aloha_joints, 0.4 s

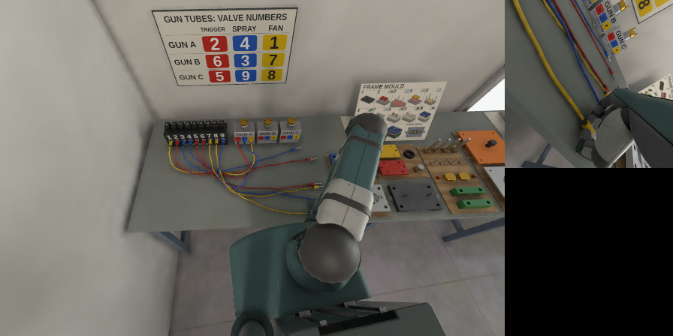R joints 37 83 136 -80 -31, 277 -170 -1, -8 -33 -94, 98 -22 0, 2, tips 18 34 106, 19 58 108, 6 44 65. Torso joints 832. Base. Head -10 59. Camera 7 161 948, 51 -9 -86, -17 -98 0
[0.647, 1.446, 2.369, -1.393, -0.548, 0.03, 0.018, 0.034, 0.106, 0.019, 0.058, 0.108, 0.006, 0.044, 0.065, 0.832, 0.000, 0.000, 0.000, -0.174, 1.030]

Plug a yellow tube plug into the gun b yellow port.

[0.623, 1.176, 2.444, -1.155, -0.635, 0.00, 0.018, 0.039, 0.104, 0.020, 0.051, 0.105, 0.006, 0.045, 0.063, 0.832, 0.000, 0.000, 0.000, -0.174, 1.030]
